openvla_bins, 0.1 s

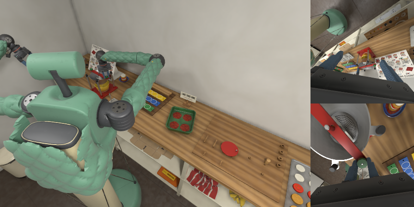R -449 -248 1516, 1 72 70, 89 -33 33, 27. L -966 -319 1306, 43 61 66, -12 -69 71, 110. Base. Camera 1098, -1 -71 -70

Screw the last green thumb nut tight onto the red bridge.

128 128 128 129 157 156 48 128 128 128 128 128 128 255 128 128 128
